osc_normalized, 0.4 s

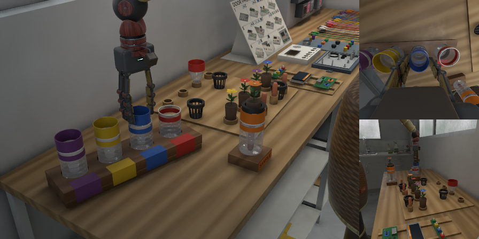R 517 477 151, 0 0 -100, 3 -100 0, 56. Base. Camera -304 927 614, 72 -51 -47, -59 -81 -3

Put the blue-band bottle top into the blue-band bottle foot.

[0.000, 0.000, 0.000, 0.000, 0.000, 0.000, -0.15, 0.000, 0.000, 0.000]
